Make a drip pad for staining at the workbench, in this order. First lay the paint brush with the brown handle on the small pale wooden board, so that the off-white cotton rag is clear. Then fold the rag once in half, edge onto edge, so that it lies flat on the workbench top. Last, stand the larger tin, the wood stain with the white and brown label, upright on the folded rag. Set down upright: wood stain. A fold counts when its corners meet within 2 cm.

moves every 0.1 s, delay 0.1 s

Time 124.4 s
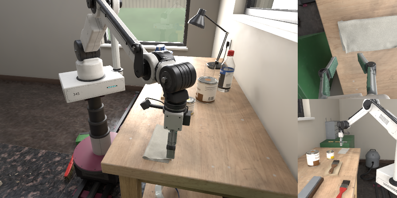C528 R516604368500600500513500599069e449498466

R525476548500462500540
R525479548500462500533
R523481545500465500528
R519485536500472500500
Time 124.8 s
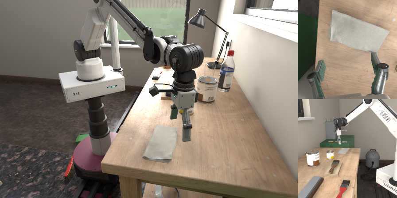C528 R524596384500600499470500595126e450489476

R514489526501480500500
R508494515501488500500
hold
R501499502
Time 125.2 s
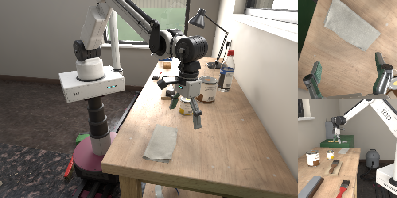C528 R527594391500600500453500588126e450486480

hold
hold
R503499508501501497500
R507499518502502494500
R514497535504502490500
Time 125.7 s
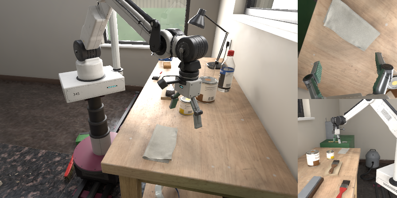C528 R528593392501600501453500588126e450485481

R519496547506503486500
R523496557507503483500
R524495563508504482500
R525495565509504481500
